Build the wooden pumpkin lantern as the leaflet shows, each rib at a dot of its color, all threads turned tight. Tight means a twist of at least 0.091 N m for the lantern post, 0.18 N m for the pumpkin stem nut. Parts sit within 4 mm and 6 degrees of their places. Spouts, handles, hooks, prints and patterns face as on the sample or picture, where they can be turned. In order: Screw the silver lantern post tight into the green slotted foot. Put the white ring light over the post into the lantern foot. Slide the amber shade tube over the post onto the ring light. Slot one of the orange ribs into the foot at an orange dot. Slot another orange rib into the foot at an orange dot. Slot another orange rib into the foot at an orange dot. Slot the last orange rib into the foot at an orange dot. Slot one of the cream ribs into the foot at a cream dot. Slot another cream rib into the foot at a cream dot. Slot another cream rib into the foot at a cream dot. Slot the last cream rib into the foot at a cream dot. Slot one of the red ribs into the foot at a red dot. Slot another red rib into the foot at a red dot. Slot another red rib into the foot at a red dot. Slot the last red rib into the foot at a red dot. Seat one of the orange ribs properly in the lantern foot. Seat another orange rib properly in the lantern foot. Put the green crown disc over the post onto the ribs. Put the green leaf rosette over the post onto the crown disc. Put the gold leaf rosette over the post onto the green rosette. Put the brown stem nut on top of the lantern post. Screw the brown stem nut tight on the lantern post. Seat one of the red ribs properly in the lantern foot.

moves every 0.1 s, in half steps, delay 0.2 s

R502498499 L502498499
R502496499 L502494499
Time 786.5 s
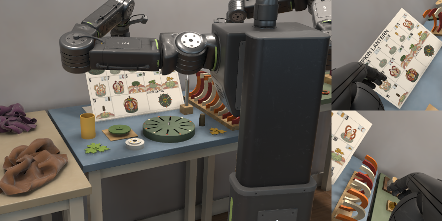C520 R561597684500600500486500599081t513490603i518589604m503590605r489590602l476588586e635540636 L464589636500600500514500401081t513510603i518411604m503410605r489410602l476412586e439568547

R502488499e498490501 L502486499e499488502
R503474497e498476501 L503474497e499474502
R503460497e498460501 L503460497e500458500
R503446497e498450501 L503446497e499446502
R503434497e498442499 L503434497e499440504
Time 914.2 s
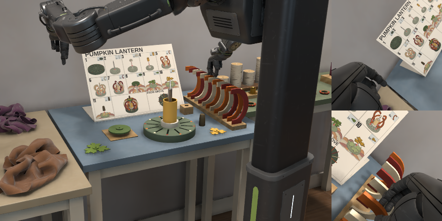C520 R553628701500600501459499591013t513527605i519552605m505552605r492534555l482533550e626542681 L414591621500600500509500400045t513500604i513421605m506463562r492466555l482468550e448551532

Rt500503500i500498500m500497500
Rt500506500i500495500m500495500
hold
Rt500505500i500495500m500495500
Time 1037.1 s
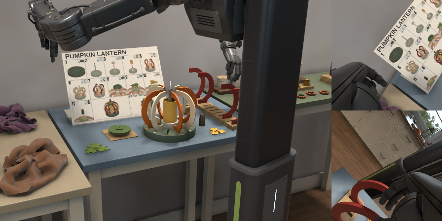C520 R568622672481598491543500410019t513524604i520555605m505555605r492534555l482533550e619531690 L403591629500600500509500400045t513500604i513421605m506463562r492466555l482468550e437551539

R501526496501500498500e492522500
Re496514499
hold
Rt500502500i500498500m500498500
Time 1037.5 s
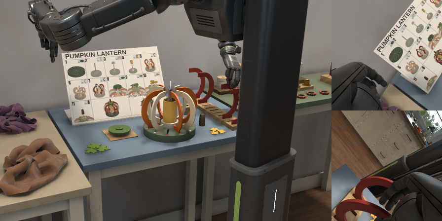C520 R568629672481598491542499409019t513524604i520555605m505555605r492534555l482533550e616535690 L402591629500600500509500400045t513500604i513421605m506463562r492466555l482468550e437551540

Rt500504500i500496500m500496500
hold
Rt500503500i500496500m500496500
Rt500503500i500496500m500496500
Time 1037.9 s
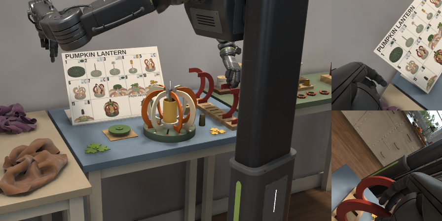C520 R568629672482598491542500409015t513526604i520554605m505553605r492534555l482533550e616536690 L403591629500600500509500400045t513500604i513421605m506463562r492466555l482468550e437551539

Rt500503500i500496500m500496500
Rt500503500i500496500m500496500
Rt500503500i500496500m500496500
Ri500496500m500495500
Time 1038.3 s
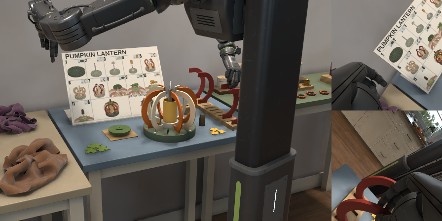C520 R568629672482598491542500409007t513529604i520549605m505548605r492534555l482533550e616536690 L403591629500600500509500400045t513500604i513421605m506463562r492466555l482468550e437551539

Rt500499500i499495500m500501500
Rt500504499i499499500m500499499
Rt501510497i499498499m500497498r500500498l500500499
R501498498t501514495i499497497m500494497l500500498
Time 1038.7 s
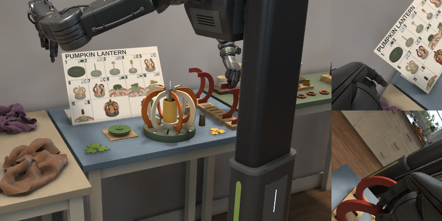C520 R568629672482598491542500409004t513529605i521545606m505546606r492534555l482533550e616536690 L403591629500600500509500400045t513500604i513421605m506463562r492466555l482468550e437551539

R501486498i499495498r500500497
R501472498t501512496i498494497m499494497l501500498
R502462499r500500498l501500498
R502462499r500500498
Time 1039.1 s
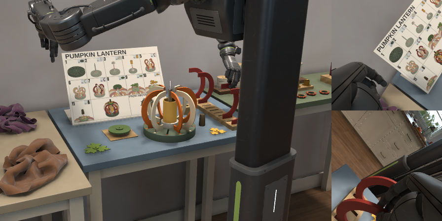C520 R567629672482598491542499409002t513532604i520546605m506546605r492534554l482533548e616535690 L403591629500600500509500400045t513500604i513421605m506463562r492466555l482468550e437551540

R502472499i499494498r500500498l500500498
hold
Rt501511496r500500498l500500498
hold
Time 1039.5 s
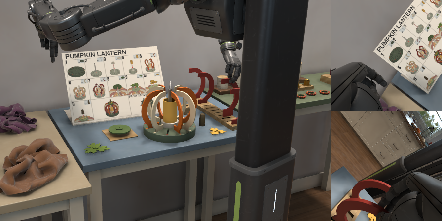C520 R568624672482598491542500409002t513532604i519546605m505546605r492533551l483533546e619533689 L403591629500600500509500400045t513500604i513421605m506463562r492466555l482468550e437551539

hold
R497480495499502502500r500501498l500501499
R491464487499504502500
R473458465499514502500
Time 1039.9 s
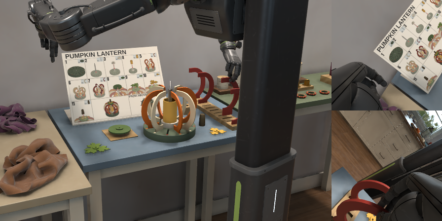C520 R568623672482598491542500409002t513532604i520546605m505546605r492533549l482533544e619533689 L402591629500600500509500400045t513500604i513421605m506463562r492466555l482468550e437551540

R453466440501524504500e499492502
R430474417500536506500e483500508
R416478403500542508500e471504513
R410480395500546508500
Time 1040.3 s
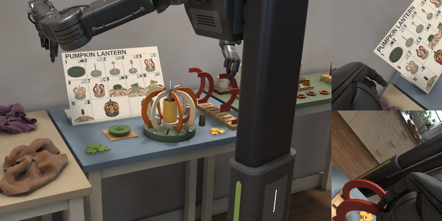C520 R564618668480598492537500407002t513532604i520546605m505546605r492534548l482534543e621531688 L403591629500600500509500400045t513500604i513421605m506463562r492466555l482468550e437551539

R407480390497548510500r500501499l500501499
R403484391497546510500
R398490398497544510500
R395506426498534508500e400528523
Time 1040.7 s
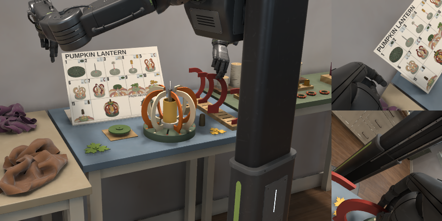C520 R550615653476597499514502401002t513532604i520546605m505546605r492534548l482534543e616532691 L402591629500600500509500400045t513500604i513421605m506463562r492466555l482468550e437551540

R394524455r499501500
R417538478
R442542492499504504500
R472534496
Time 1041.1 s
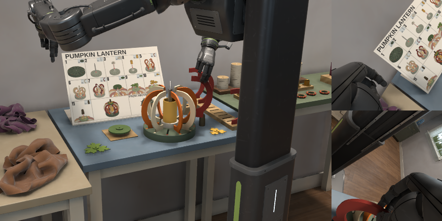C520 R534615641473596503495502400002t513532604i520546605m505546605r492535547l482535543e602537694 L402591629500600500509500400045t513500604i513421605m506463562r492466555l482468550e437551540

hold
hold
hold
R500500500
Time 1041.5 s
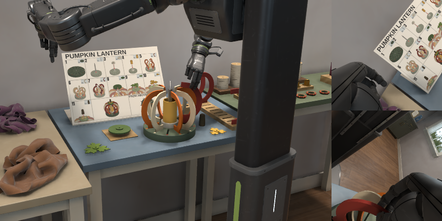C520 R527621640472596503493501400002t513532604i520546605m505546605r491536547l482535543e594541694 L402591629500600500509500400045t513500604i513421605m506463562r492466555l482468550e437551539

hold
hold
hold
hold
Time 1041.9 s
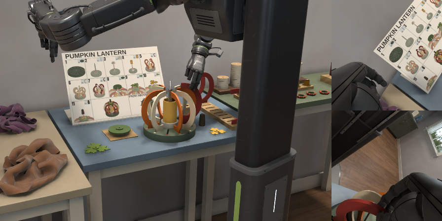C520 R527621640472596503493501400002t513532604i520546605m505546605r491536547l482535543e594541694 L402591629500600500509500400045t513500604i513421605m506463562r492466555l482468550e437551539

R504502499
R504506499
R505508497
R503508497t500511497
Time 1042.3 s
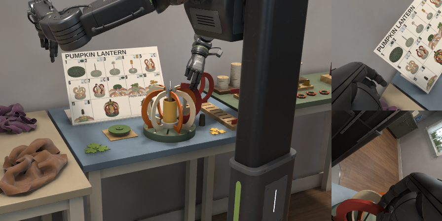C520 R527621640472596503493501400002t513532604i520546605m505546605r491536547l482535543e594541694 L402591629500600500509500400045t513500604i513421605m506463562r492466555l482468550e437551539

R504508495
R506508495
R509510496
R509510498
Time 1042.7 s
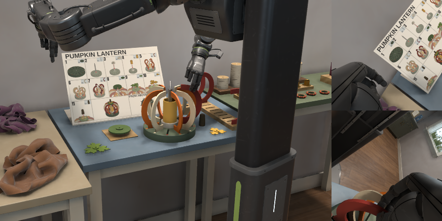C520 R527623640472596503493501400002t512532605i520546605m505546605r491536547l482535543e593542694 L402591629500600500509500400045t513500604i513421605m506463562r492466555l482468550e437551539

R501498498
hold
R498494499
hold
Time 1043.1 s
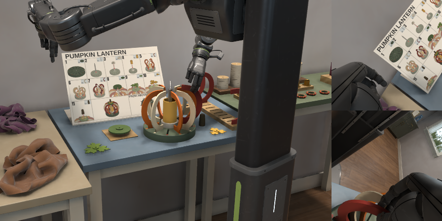C520 R528623639471596503493501400002t511531605i520545605m505545605r491536547l482535543e594543694 L402591629500600500509500400045t513500604i513421605m506463562r492466555l482468550e437551539

hold
hold
R502494499t502512495i499495498m500495498
R502490499
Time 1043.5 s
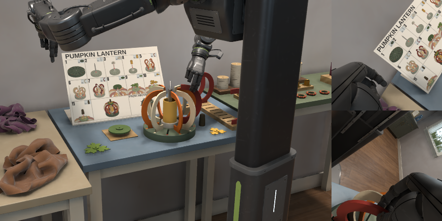C520 R527623640472596503493501400002t511531605i520545605m505545605r491536547l482535543e594542694 L402591629500600500509500400045t513500604i513421605m506463562r492466555l482468550e437551539

R502490501
hold
hold
R502498499
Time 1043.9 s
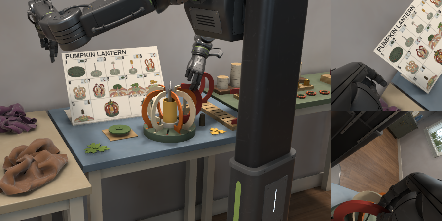C520 R527622640472596503493501400002t512532604i520545605m505546605r491536547l482535543e594542694 L402591629500600500509500400045t513500604i513421605m506463562r492466555l482468550e437551539

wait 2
R500500494498504501500
R497500489498506501500
hold
R500498492
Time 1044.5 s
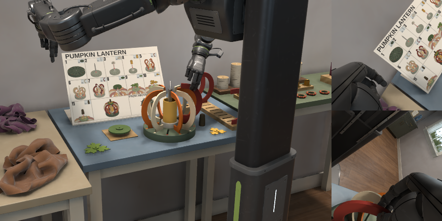C520 R527622639471596503492501400002t512532604i520545605m505546605r491536547l482535543e594542694 L402591629500600500509500400045t513500604i513421605m506463562r492466555l482468550e437551539

hold
hold
hold
R502500499498500499500
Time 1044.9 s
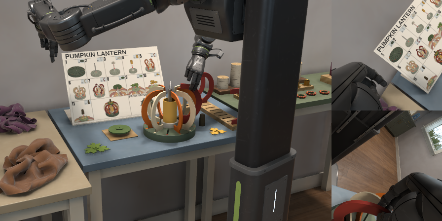C520 R526622638471596503490500400002t512532604i520545605m505546605r491536547l482535543e594542694 L402591629500600500509500400045t513500604i513421605m506463562r492466555l482468550e437551539

R502504499
R502508501498502501500t503511496m499493497
R502510499
R502508499
R505508497t502512496m500495498
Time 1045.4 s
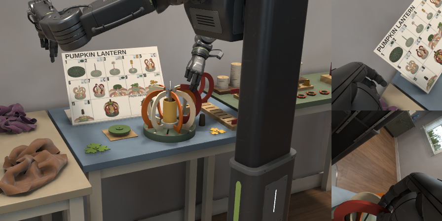C520 R526622638471596502490499401002t512531604i520546605m505545605r491536547l482535543e594543694 L402591629500600500509500400045t513500604i513421605m506463562r492466555l482468550e437551539

R506508495
R507508496
R502498499
R500498500
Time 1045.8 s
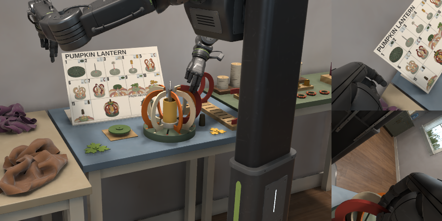C520 R527623638471596502489498401002t512531604i520545605m505545605r491536547l482535543e594544693 L402591629500600500509500400045t513500604i513421605m506463562r492466555l482468550e437551539

hold
hold
hold
hold
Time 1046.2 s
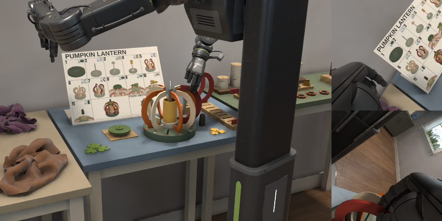C520 R527623638471596502490499401002t512531604i520545605m505545605r491536547l482535543e594544693 L402591629500600500509500400045t513500604i513421605m506463562r492466555l482468550e437551540

R503494497
R503490497
hold
R502492499
hold
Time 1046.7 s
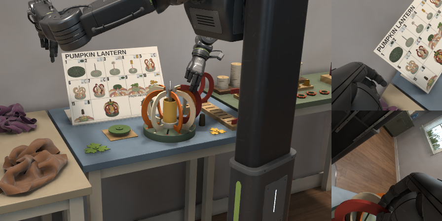C520 R527623638471596502490498401002t512531604i520546605m505545605r491536547l482535543e594544693 L402591629500600500509500400045t513500604i513421605m506463562r492466555l482468550e437551539

hold
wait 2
R502500501500498500500
R501500502
R501502504500496500500
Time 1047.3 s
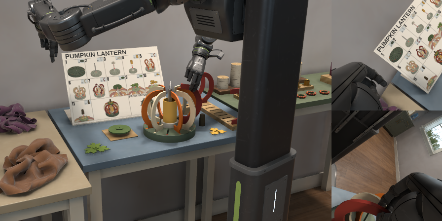C520 R527622638471596502490498401002t512531604i520546605m505545605r491536547l482535543e594543693 L402591629500600500509500400045t513500604i513421605m506463562r492466555l482468550e437551539

R503502505500496500500
R503504505500496500500
R504506501
R504506499i500496499m500494497
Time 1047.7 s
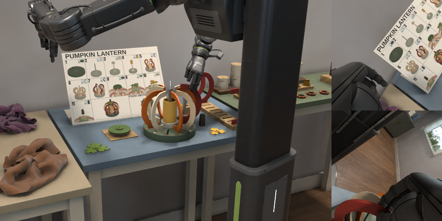C520 R526622639471596501491498400002t512531604i520546605m505545605r491536547l482535543e594543693 L402591629500600500509500400045t513500604i513421605m506463562r492466555l482468550e437551539

R505508497
R507508498
R509510498
R506510500
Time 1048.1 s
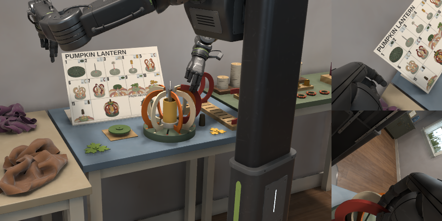C520 R527623639471596501492498400002t513531604i520546605m505545605r491536547l482535543e594544693 L402591629500600500509500400045t513500604i513421605m506463562r492466555l482468550e437551539

R501510502
R497508503
R502498499
R505498497
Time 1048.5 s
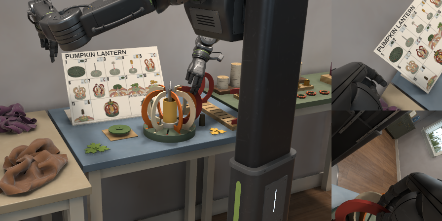C520 R527625639471596501492498400002t513531604i521546605m505545605r491536547l482535543e594544693 L402591629500600500509500400045t513500604i513421605m506463562r492466555l482468550e437551539

hold
hold
hold
hold
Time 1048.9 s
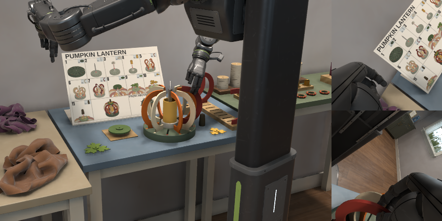C520 R527625639471596501492498400002t513531604i521546606m505545605r491536547l482535543e595544693 L402591629500600500509500400045t513500604i513421605m506463562r492466555l482468550e437551540

R502490499
R502480499
R502480499
R502486499
hold
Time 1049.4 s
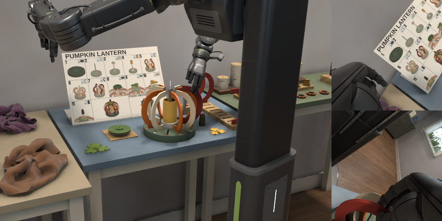C520 R528624639471596501492498400002t513531604i521546606m505545605r491536547l482535543e595544693 L402591629500600500509500400045t513500604i513421605m506463562r492466555l482468550e437551539

hold
hold
hold
R500500500
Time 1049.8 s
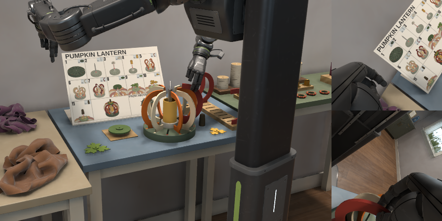C520 R528622639471596501492498400002t513531604i521546606m505545605r491536547l482535543e595543693 L402591629500600500509500400045t513500604i513421605m506463562r492466555l482468550e437551539

R498502501500496500500
R496506501t501511497i498494498
R498508499
R501508498
R505508497
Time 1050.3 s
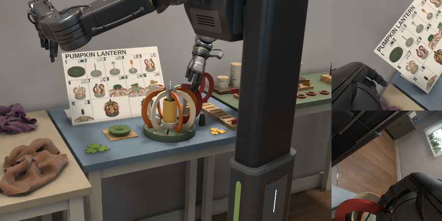C520 R527622639471596500493498400002t513531604i521546606m505545605r491536547l482535543e595543693 L402591629500600500509500400045t513500604i513421605m506463562r492466555l482468550e437551539

R507508498
R509510498
R500498500
hold
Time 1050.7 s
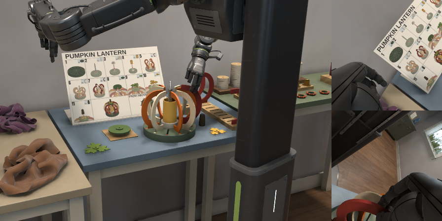C520 R527624639471596500494498400002t512531605i520546606m505545605r491536547l482535543e594544693 L402591629500600500509500400045t513500604i513421605m506463562r492466555l482468550e437551539

R498494499
hold
hold
hold
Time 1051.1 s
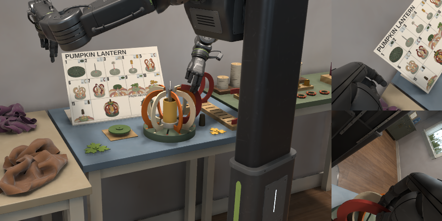C520 R527624639471596500494498400002t513531605i520546606m505545605r491536547l482535543e594544693 L402591629500600500509500400045t513500604i513421605m506463562r492466555l482468550e437551540

R502494499
R502490501
R502490501
hold
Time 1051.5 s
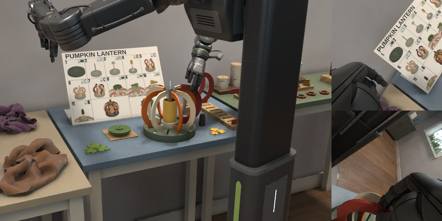C520 R527623639471596500494498400002t513531605i520546606m505545605r491536547l482535543e594544693 L402591629500600500509500400045t513500604i513421605m506463562r492466555l482468550e437551539

hold
hold
hold
hold
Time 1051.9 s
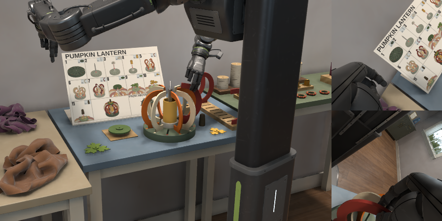C520 R527622639471596500494498400002t513531605i520546606m505545605r491536547l482535543e595544693 L402591629500600500509500400045t513500604i513421605m506463562r492466555l482468550e437551539

R505502504
R507504506501500498500
R505508504
R504508499
R505508497
R507508498
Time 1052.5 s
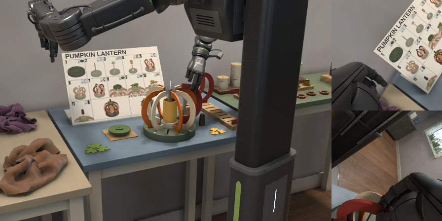C520 R527623640472596500494498400002t513531605i520546606m505545605r491536547l482535543e595544693 L402591629500600500509500400045t513500604i513421605m506463562r492466555l482468550e437551539

R509508498
R506510500
R502510501
R496508501
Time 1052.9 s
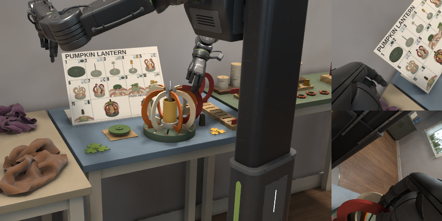C520 R528624640472596500494499400002t513531605i520546606m505545605r491536547l482535543e595544693 L402591629500600500509500400045t513500604i513421605m506463562r492466555l482468550e437551539

R491508502
R491508502
R491508502
R491508502
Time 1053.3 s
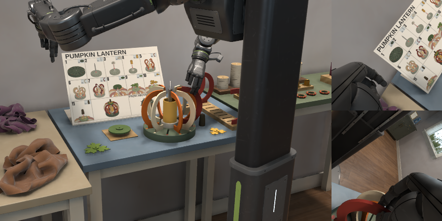C520 R527626640472596500494499400002t513531605i520546606m505545605r491536547l482535543e594545693 L402591629500600500509500400045t513500604i513421605m506463562r492466555l482468550e437551539

R489508501
R491508502
hold
hold
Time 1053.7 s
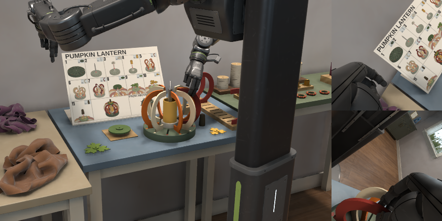C520 R525627640472596500494499400002t513531605i520546606m505545605r491536547l482535543e593546693 L402591629500600500509500400045t513500604i513421605m506463562r492466555l482468550e437551539

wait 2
Rt501507498i499497499m500497499
Rt500501500i500499500m500499500
Rt500499500i500501500m500501500
Rt500498500i500502500m500502500
Rt500498500i500503500m500502500
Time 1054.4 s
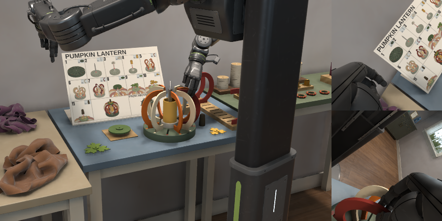C520 R525628640472596500494499400003t513531605i520546606m505546606r491536547l482535543e592547692 L402591629500600500509500400045t513500604i513421605m506463562r492466555l482468550e437551539

Rt500498500i500503500m500503500
Rt500495500i500506500m500506500r500499502l500499501
Rt500497500r500498505l500498505
Rr500500504l500499503
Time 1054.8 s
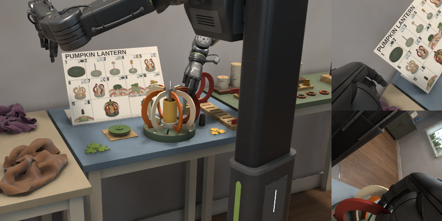C520 R525628641472596500494499400008t512528605i520549606m505548606r491536547l482535543e592547692 L402591629500600500509500400045t513500604i513421605m506463562r492466555l482468550e437551539

Rr500500502l501498503
Rr500500502l501499503
hold
hold
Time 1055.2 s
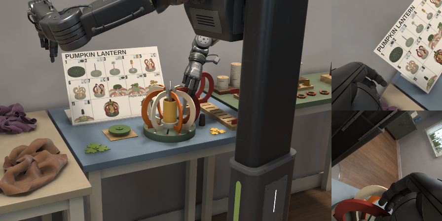C520 R525628640472596500494499400016t512525605i520554606m505553606r491535551l482533546e592547692 L402591629500600500509500400045t513500604i513421605m506463562r492466555l482468550e437551539

Rr500500502l500500501
Rl500500501
Rr500500502
hold
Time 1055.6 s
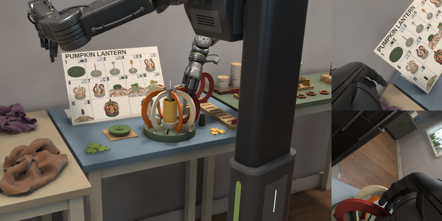C520 R525628640472596500494499400016t512525605i520554606m505553606r491534553l482532549e592547692 L402591629500600500509500400045t513500604i513421605m506463562r492466555l482468550e437551539

hold
R502488501
R504466499
R513450504501496496500t500499500i500501500m500502500
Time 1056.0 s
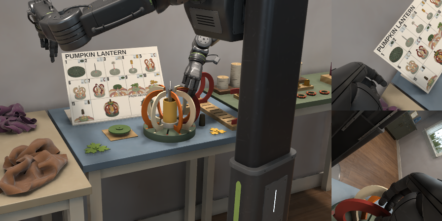C520 R525628640472596500494499400016t512525605i520554606m505553606r491534555l482532550e592547692 L402591629500600500509500400045t513500604i513421605m506463562r492466555l482468550e437551539

R533452508501490490500e514462510
R556464516503484482500
R580480525505478474500
R597488530505472468500t500499499
